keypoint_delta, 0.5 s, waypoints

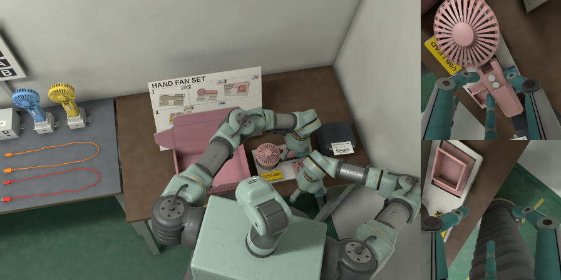R 345 1445 538, 0 100 0, 20 0 -98, 88, tips 0 -52 147, 44 26 146, -45 26 146. L 310 1430 688, -4 100 1, -19 -2 98, 48, tips 0 35 153, 26 -15 146, -26 -15 146. Base. Camera 2299, 0 89 46, 100 0 0

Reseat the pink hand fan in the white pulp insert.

R507502490500501505501501496t500500500i500500500m500500500 L507512518493503466485494495t500482496i496514497m504514496 B500500500
